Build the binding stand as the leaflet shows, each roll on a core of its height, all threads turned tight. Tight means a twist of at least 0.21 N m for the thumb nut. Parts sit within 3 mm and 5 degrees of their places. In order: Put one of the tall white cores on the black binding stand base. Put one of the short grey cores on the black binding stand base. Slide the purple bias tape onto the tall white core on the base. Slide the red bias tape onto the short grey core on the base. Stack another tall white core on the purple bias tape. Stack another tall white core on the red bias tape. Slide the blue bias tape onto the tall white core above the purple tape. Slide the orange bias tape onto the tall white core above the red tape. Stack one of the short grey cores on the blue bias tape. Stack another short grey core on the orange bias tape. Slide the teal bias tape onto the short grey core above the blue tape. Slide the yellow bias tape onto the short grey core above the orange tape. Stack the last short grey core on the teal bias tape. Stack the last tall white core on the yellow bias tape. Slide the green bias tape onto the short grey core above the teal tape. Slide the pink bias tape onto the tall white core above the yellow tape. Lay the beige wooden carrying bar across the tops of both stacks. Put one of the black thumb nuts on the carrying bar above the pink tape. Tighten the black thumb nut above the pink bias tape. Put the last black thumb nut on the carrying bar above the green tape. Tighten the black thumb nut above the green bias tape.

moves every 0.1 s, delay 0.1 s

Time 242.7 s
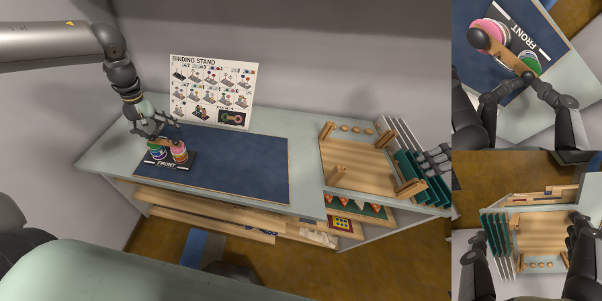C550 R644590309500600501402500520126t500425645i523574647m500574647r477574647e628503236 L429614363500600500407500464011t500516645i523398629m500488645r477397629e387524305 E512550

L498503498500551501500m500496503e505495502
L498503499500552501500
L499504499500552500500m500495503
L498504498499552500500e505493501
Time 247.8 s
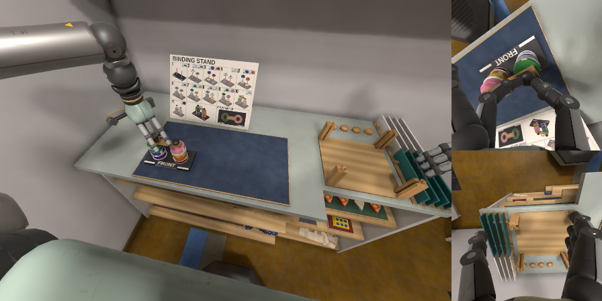C550 R644590308500600501402500520126t500425645i523574647m500574647r477574647e629503236 L429614362500600500431500573010t500515644i523400631m500487646r477399630e385527305 E512550

L499510500500511499500t500493497i500503503m500512495
L498510500499521500500t500491497i500504503m500513495r500500499
L498510500499526500500i500505504m500514495e503498502
L499509500500527500500t500490496i500505503m500515494
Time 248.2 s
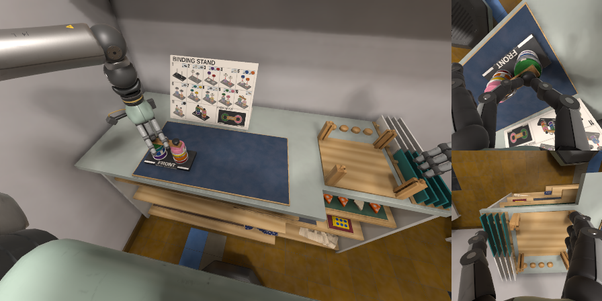C550 R644590309500600501402500520126t500425645i523574647m500574647r477574647e628503237 L429615363500600500448500585010t500515644i523405635m500487645r477405636e386527306 E512550

L499509499500527500500t500489496m500517494r500498499
L499509499500528500500t500488496i500503502m500518493
L498509499500528500500t500488495m500519492r500498498
L498509499500527500500
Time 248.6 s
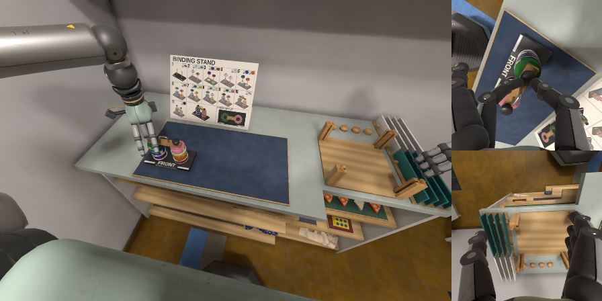C550 R644590309500600501402500520126t500425645i523574647m500574647r477574647e628503237 L429615363500600500480500598010t500515644i523409638m500487645r477406636e386526306 E512550

L498509499499527500500t500486494i500502501m500521491r500502501e503498502
L498509500499526500500i500503502m500523490r500505503e504497502
L499509500500517500500t500485493m500524489r500506504
Lt500484493i500502501m500525488r500506504
